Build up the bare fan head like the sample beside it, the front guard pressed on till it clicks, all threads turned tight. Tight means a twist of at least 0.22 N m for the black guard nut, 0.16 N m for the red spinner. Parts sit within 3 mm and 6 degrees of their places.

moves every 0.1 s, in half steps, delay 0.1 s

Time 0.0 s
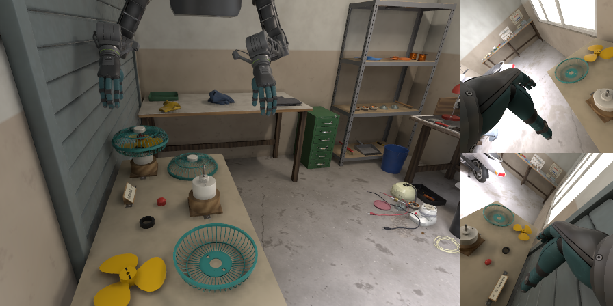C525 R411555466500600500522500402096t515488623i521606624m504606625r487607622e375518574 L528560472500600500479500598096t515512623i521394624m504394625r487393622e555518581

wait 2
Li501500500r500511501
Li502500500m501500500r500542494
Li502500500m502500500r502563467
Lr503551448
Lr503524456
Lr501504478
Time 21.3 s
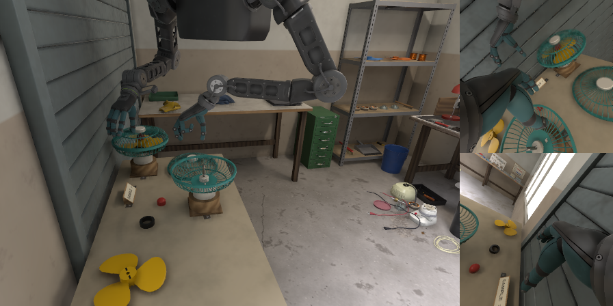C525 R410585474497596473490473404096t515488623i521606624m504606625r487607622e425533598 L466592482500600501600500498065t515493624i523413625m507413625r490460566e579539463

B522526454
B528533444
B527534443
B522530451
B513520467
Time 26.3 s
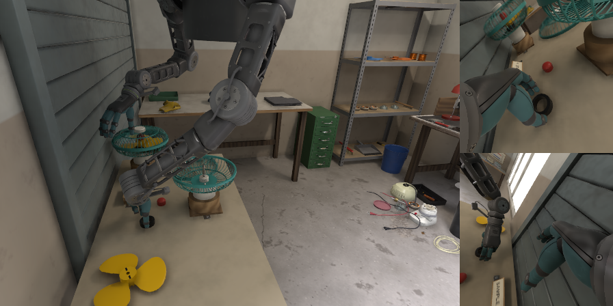C525 R407585470492596475470473408096t515488623i521606624m504606625r487607622e448533588 L432649432500600501537501407058t515489624i524416625m507415626r490460566e504542412

hold
L503508497
Lm499498501
Lt498501501m499497501
hold
Lm499497501
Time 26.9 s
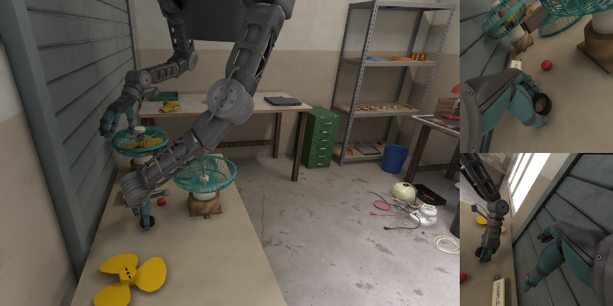C525 R407585470492596475470473408096t515488623i521606624m504606625r487607622e448533588 L431650432500600501537501407060t516491624i524415625m507416625r490460566e503542413

Lt497501500m499497501
hold
Lm499497501
Lt498496500i500506500m500505501
L503504497t498489500i500512500m500511501
L503502497t499489500m500512500
L505502496t500490500i500505500
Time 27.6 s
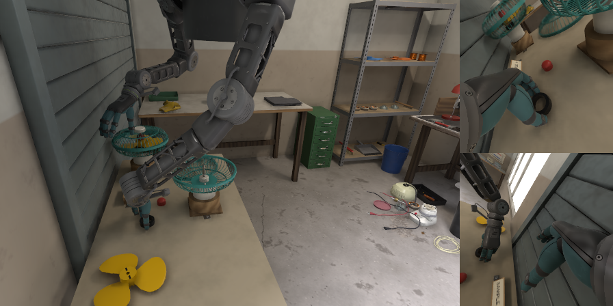C525 R407585470492596475470473408096t515488623i521606624m504606625r487607622e448533588 L431650432500600500537501407049t515486625i524423625m506420626r490460566e503542413

Lt500502500i500499500
Lt501490498i499507499m500503499r500500499
Lt503477495i498515497m500509497r500500497
Lt504466490i498519496m500513495
Lr500500497
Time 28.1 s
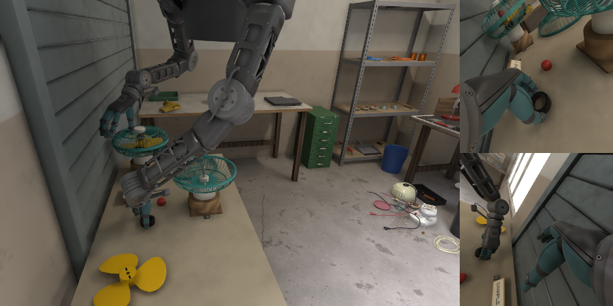C525 R407585470492596475470473408096t515488623i521606624m504606625r487607622e448533588 L432650432500600500537500407041t514482624i523424625m506428624r490460564e503542413

Lt504466490i498522495m500515496r500500497
L502498499t503467490r500500497
L500480500t503468491m500514496r500500497
L501460502500498500500t503472493i499517497m500511497r500499497
L504438501500482500500t502481496i499512498m500507498e564492445
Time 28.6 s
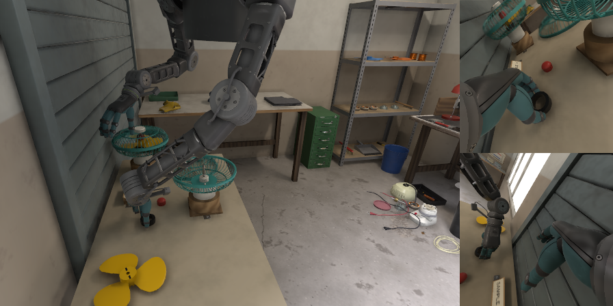C525 R407585470492596475470473408096t515488623i521606624m504606625r487607622e448533588 L432647432500600500537500407040t514482624i524425626m506429625r490460560e505542412

L513424502500466500500t502490498i499508498m499503499r500499497
L520422502500448500500t502493499i499507499m499501499
L518428504502434499500r500499498
L517434507502426499500t502486498i499510498m500504499
L517440507502424499500t502476495i498515497m500509498r500499501e597508520
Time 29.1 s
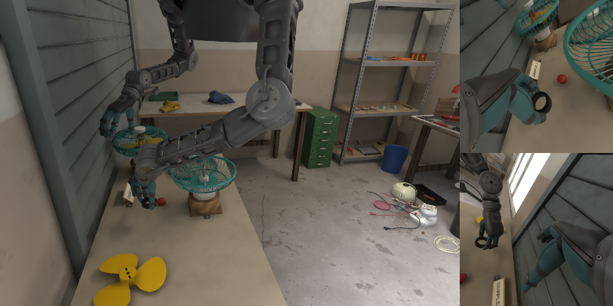C525 R407585470492596475470473408096t515488623i521606624m504606625r487607622e448533588 L435629432500600500571500430042t515484624i524425626m506428625r490458556e526540399

L518444509500422500500t503465490i498520495m500513496e597522556
L518448509500420500500t503465490r500499500e592530586
L520452508500420500500i498521495m500513496e582530608
L521456508500420500500t504469491i497519495m500512496
L525460511498420501500t504473493i497516496m500510497
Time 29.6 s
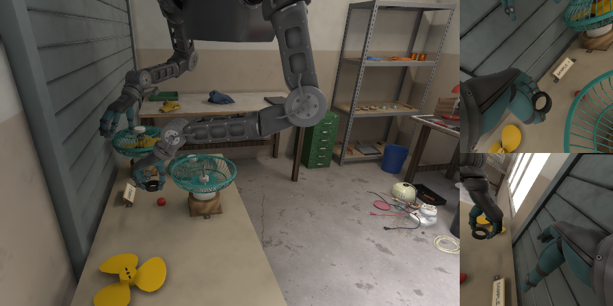C525 R407585470492596475470473408096t515488623i521606624m504606625r487607622e448533588 L440615434500600501600500491039t514482624i525426625m506430625r490457556e549545414

L528462514497420499500t503479496i498514498m500507498
L533466517499420498500t503483497i499512498m500505499
L535470518499420498500t502486498i499510498m500503499e515494634
L536474520499420498500t502489498i498509498m500502499e507492584
L537474523499420498500t501491499i498508499m500501500e497496537
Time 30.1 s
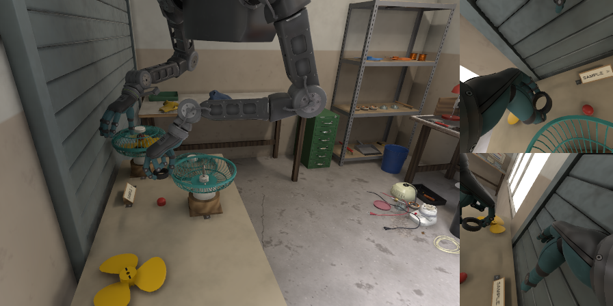C525 R407585470492596475470473408096t515488623i521606624m504606625r487607622e448533588 L448606438499600501581500558041t515483624i524425626m506429625r490457556e560546450

L540478527499420498500t501486498i499510498m500503499e489502510
L544482530499420498500t502478496i499514497m500507498e480508498
L544486532499422498500t503471493i498518496m500511496e473510496
L547490535499422498500t503472493e473506526
L553496539501420496500t503473493i498517496m499509497e479496564
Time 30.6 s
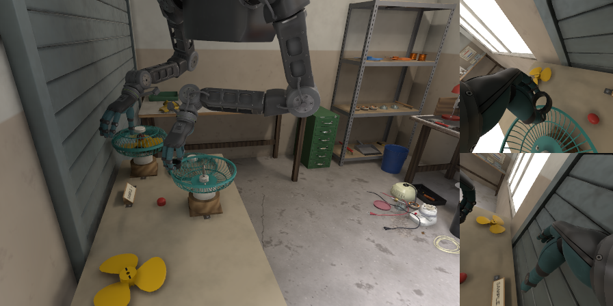C525 R407585470492596475470473408096t515488623i521606624m504606625r487607622e448533588 L459600444498600500525500597040t515482624i524426626m506430625r490457556e558547453

L558502548501420496500t503475495i498516497m499508498e484486585
L561508549501430497500t503476495
L565514550501446497500t502478495i498514497m500507498
L559514544501466497500t502484497i499512498m500504499r500500499
L544512532499484498500t501489499i499509499m501501500
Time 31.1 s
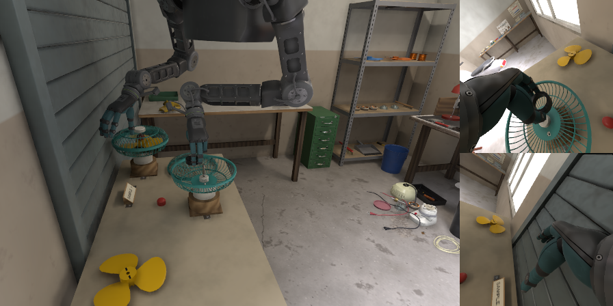C525 R407585470492596475470473408096t515488623i521606624m504606625r487607622e448533588 L475602455499600500466500594040t515482624i524425626m506430625r490457556e556543470

L523508520t501491499i499508499
Li499509499
L501502502r500500501
Lt501491499
hold
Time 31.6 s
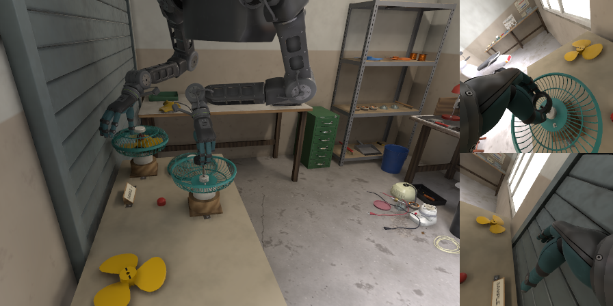C525 R407585470492596475470473408096t515488623i521606624m504606625r487607622e448533588 L479603459500600500463500593041t515483625i524425626m507429625r490457556e560540474

Li499508498
hold
hold
Lt502487498i499509498
Lt502484497i498511498m499504499
Lt502483497m499505499
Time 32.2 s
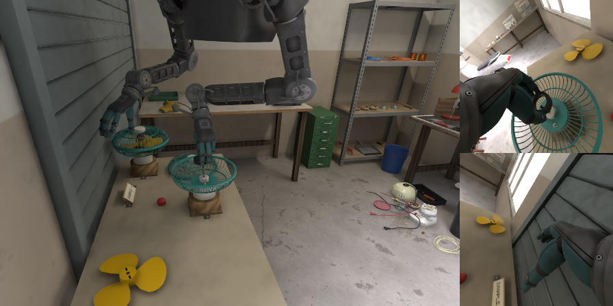C525 R407585470492596475470473408096t515488623i521606624m504606625r487607622e448533588 L479603459500600500463500593041t515484625i524426626m507429625r490457556e559540473

L504510501t502483497i498512498
L509524503
L513542502
L511554503r500500499
L507556502
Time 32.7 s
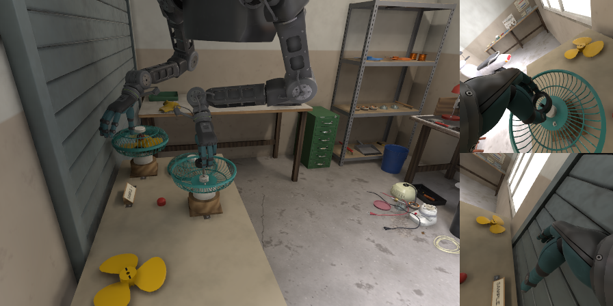C525 R407585470492596475470473408096t515488623i521606624m504606625r487607622e448533588 L481608459500600500463500593040t515483625i524425626m506429625r490457556e560540473

L503550501t502485498m501504499
L500538500
L499526498i499511498m500503499e494506489
L500514500t501485498
Lt501486498
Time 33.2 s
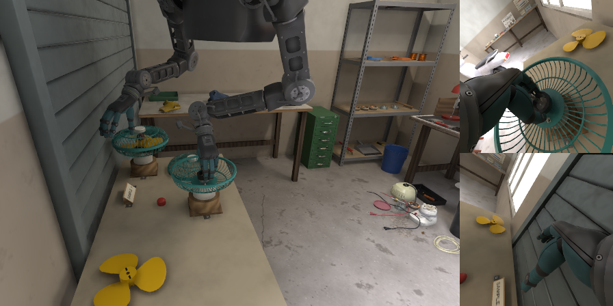C525 R407585470492596475470473408096t515488623i521606624m504606625r487607622e448533588 L481619459500600500463500593041t515483625i524426626m506429625r490457555e558542472

Lt501485498
Lt502483497i499511498m500503499
Lt502482497i499512498m500504499
Lt502481496
Li498513497
hold
Lt501482497
Lt502481496m500505498
Lt502478496i499514497m500506498
L500502500500510500500
L500502500500524500500t501483497i499511498m500503499
L499502498500544500500i499512498
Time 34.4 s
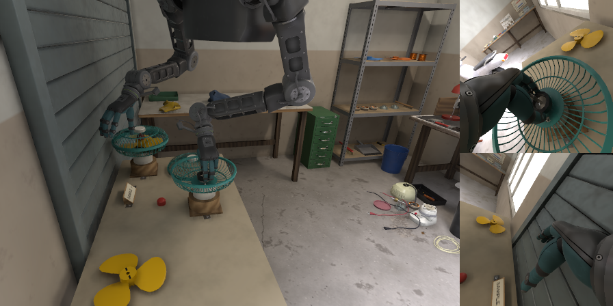C525 R407585470492596475470473408096t515488623i521606624m504606625r487607622e448533588 L481620459500600500467500594040t515483624i524426625m506430625r490457555e558542471

L499502498502562499500t502481497i498513498m500504499
L499502498503584501500t502479496i498514497m500506498
L499502498503604501500t502478495i498515496m500507498e558494384
L497502499501616502500t502479496i499515497
L496502501500620500500
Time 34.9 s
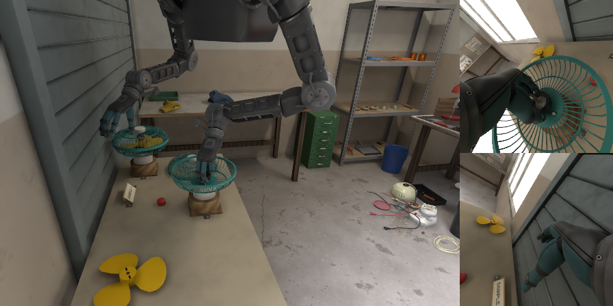C525 R407585470492596475470473408096t515488623i521606624m504606625r487607622e448533588 L481620458500600500534500594040t515482624i524425625m506429625r490457555e569541454

L497502503502620499500t503478495i498516497e524472355
L497502505502620499500
L500502506503620501500t503479496i498516497
L501502508504618501500e466464360
L503502508504610499500e443466367
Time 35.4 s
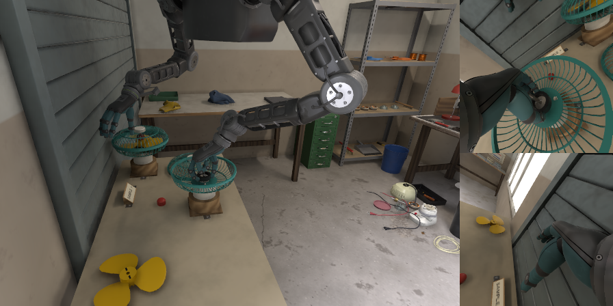C525 R407585469492596474470473408096t515488623i521606624m504606625r487607622e448533588 L480620457499600499599501517040t514481624i523425626m506429625r490457555e574535418

L503502509502602499500
L505502509501594497500t504482497i499515497m501507498e424472405
L507502508503588497500e419476421
L508502510503586497500t505483497e412476430
L509502510503582497500i499514497m500506498e399476437
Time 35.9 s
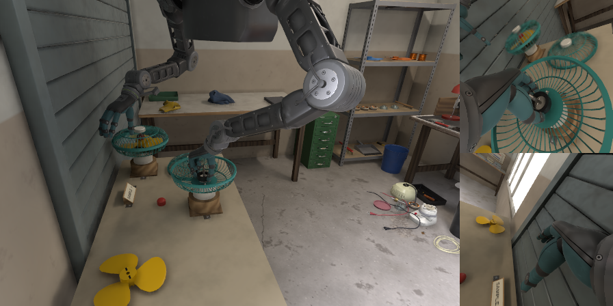C525 R407585470492596475470473408096t515488623i521606624m504606625r487607622e448533588 L478620458499600499577500437040t513482624i524425626m506428625r490457555e557527391

L509502510501576497500t506483497e388470442
L511502507501562497500
L512502504501536497500t506481496m500507498
hold
Lt505480496i498515497
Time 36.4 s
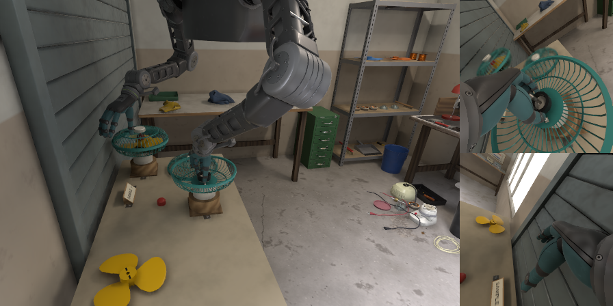C525 R407585470492596475470473408096t515488623i521606624m504606625r487607622e448533588 L478620459498600500538501407040t514482624i524425626m506429625r490457555e533521378

Lt506478496i498516497m500508498
Lt504486498i499511498m500505499
L512500504t501497500i500503500m500501500
Lt500502500i501499500m500499500
L513500506t501504500i501496500m500496500
L512500511t502506500i500494500m500492500r500501501
L506500519499496498500t502505500m501492500r500501505
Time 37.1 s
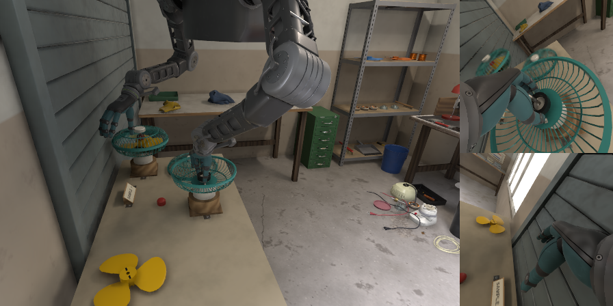C525 R407585470492596475470473408096t515488623i521606624m504606625r487607622e448533588 L479620459499600500537501407045t512485624i524423626m505426625r490457555e533521378

L494500521500492500500t501502500r500501506
L481500506500490500500m501498500r500501506
L470500493500490500500t502496500i500500499r500501505
L462500494500490500500t501493500r500501504
L461498502500490500500t500493500r500501503
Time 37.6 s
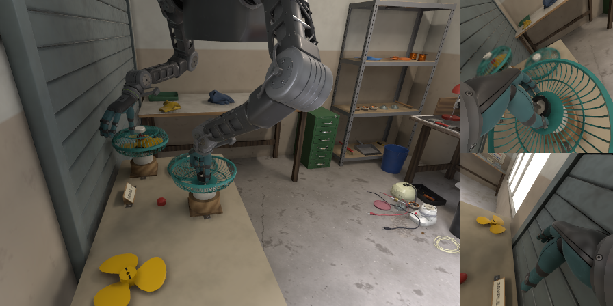C525 R408585470492596475470473408096t515488623i521606624m504606625r487607622e448533588 L477620461500600500543500410060t516493624i523418626m506418625r490459563e534523380

L463498514500490500500t499492500
L469498508501490502500t500491500
L476498466501490502500t501490500
L495500422500490500500t502492500
L531500414500490500500t501499500
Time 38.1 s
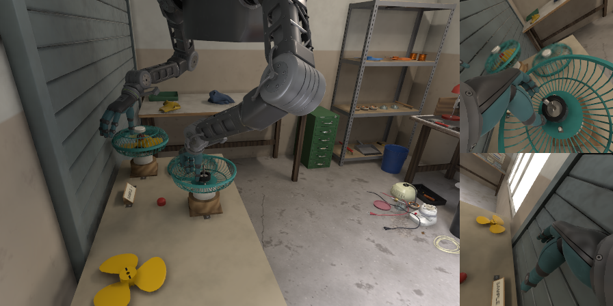C525 R407585470492596475470473408096t515488623i521606624m504606625r487607622e448533588 L469620460500600500551500414052t514486624i523418625m506418625r490460566e533525382

L555502448500490500500t500503500
L543502503500492500500t500504500
L514500537500492500500t500503500
L519500553501492497500t500502500i501501501
L537500549501490497500i502500501
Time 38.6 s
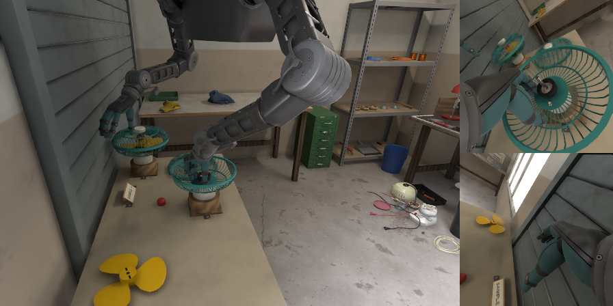C525 R407585469492596475470473408096t515488623i521606624m504606625r487607622e448533588 L476620450499600500558500418053t515486624i522418625m506418625r490460566e543520379

L539500534500490500500i502503501
L523500526498492501500i502506500
L497502528500492500500i501506500
L476502529499490498500i500504499m500504499
L467500509500490500500i499500500
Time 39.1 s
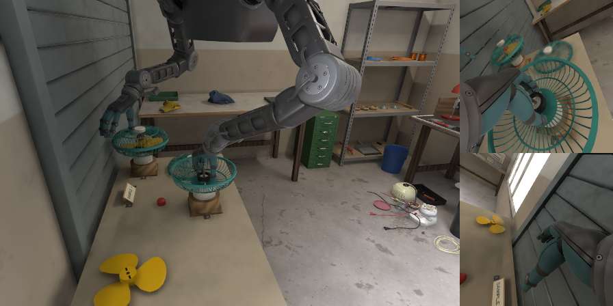C525 R407585470492596475470473408096t515488623i521606624m504606625r487607622e448533588 L481620460500600500564500424054t515488624i525420626m506417626r490460566e551526386

L468498487500490500500i499498500m500501500
L464498480501490502500t499495500
L459500490501490502500t498494500
L461500502501492502500t498493500m500499500
L468498498500492500500t499492500
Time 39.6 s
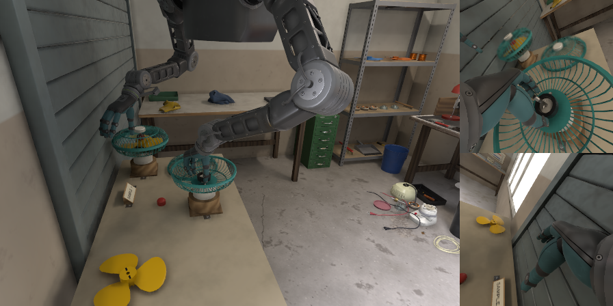C525 R407585469492596475470473408096t515488623i521606624m504606625r487607622e448533588 L473620459500600500571500430058t515492624i524419626m506419625r490460566e549529389

L489498459500490500500t501492500
L518500427500490500500t501493500
L556500429500490500500t501500500
L567500467500490500500t501503500
L539500515500490500500
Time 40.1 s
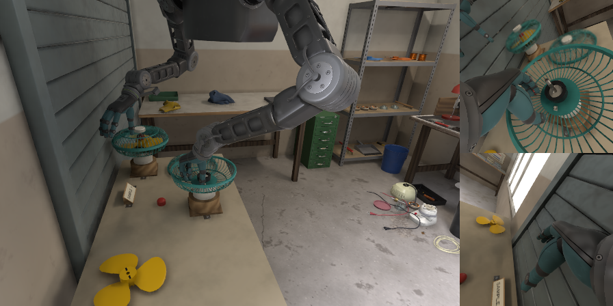C525 R407585469492596474470473408096t515488623i521606624m504606625r487607622e448533588 L474620448500600500577500436050t514484624i524419626m506418625r490460566e553524385

L503500541500490500500
L504500556500490500500
L521500556500492500500
L528500546500492500500i502502500
L513502532500492500500i502506499
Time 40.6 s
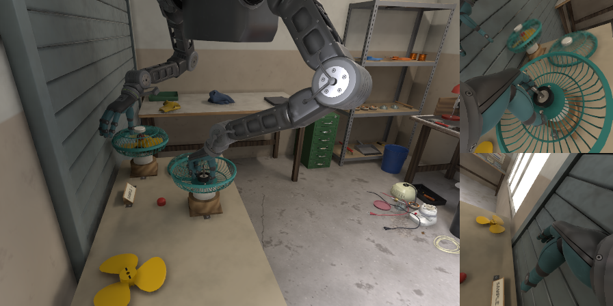C525 R407585470492596475470473408096t515488623i521606624m504606625r487607622e448533588 L480620456500600500582500443056t515487624i523414626m506418625r490460566e562527393

L488502527499490498500i501505499m500503500
L469500521499490498500m501504500
L466500501500490500500i499500501
L474500479501492502500i499499501m501500500
L472500471501492502500m500499500
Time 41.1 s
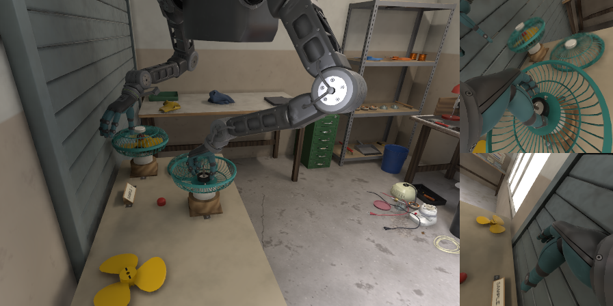C525 R407585470492596475470473408096t515488623i521606624m504606625r487607622e448533588 L478620461501600500587500450057t517492624i525420625m507419625r490460566e563531400

L465500476500490500500t497494500
L461500490500490500500t498493500
L470498487501490502500t499492500
L503498457501490502500t501491500
L541500434500490500500
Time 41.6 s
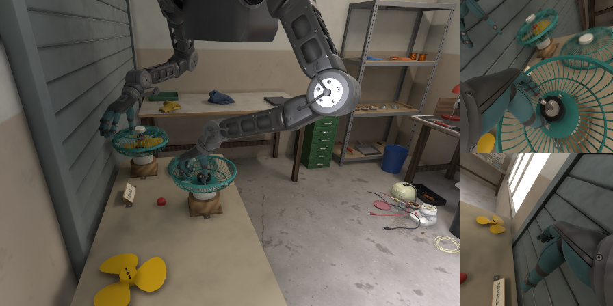C525 R407585470492596475470473408096t515488623i521606624m504606625r487607622e448533588 L470620456500600500591500458056t513490624i524419626m507419625r490460566e561533400

L574500450498490501500t501500500
L573500493500490500500t501503500
L532500527500490500500t501504500e528496522
L490500539500490500500e502522531
L487500555500492500500e504530543
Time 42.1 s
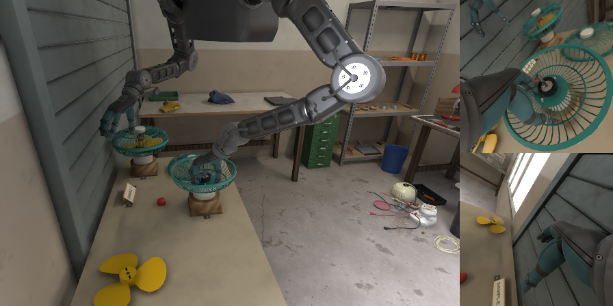C525 R408585470492596475470473408096t515488623i521606624m504606625r487607622e448533588 L483620448500600500594500466053t515486624i523418626m507419625r490460566e572525399

L503500560502492499500
L513500551500492500500i502502499
L502500533500492500500i502506499
L480500523499492498500
L464500512500490500500i500503500m500504499
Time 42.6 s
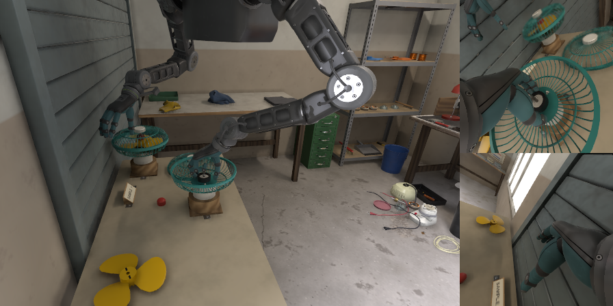C525 R407585470492596475470473408096t515488623i521606624m504606625r487607622e448533588 L481620459499600500597500474056t515488624i524417625m506416626r490460566e574531410

L467500490500490500500i499500501
L484500472500490500500m500501500
L481500462500492500500t499495500i499499500
L473500469500492500500t497493500m500499500
L465500478498490501500t497492500
